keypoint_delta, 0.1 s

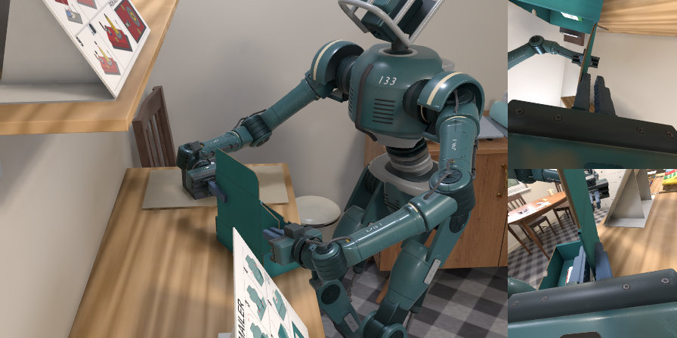R -82 732 1420, 55 17 -82, -83 0 -56, 10. L 26 731 1228, -54 17 83, -84 0 -55, 8. Base. Camera 1670, -1 42 91, 100 2 0

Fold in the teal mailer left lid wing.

R501499500495501496502502502 L511500517493499495507500505 B500500500
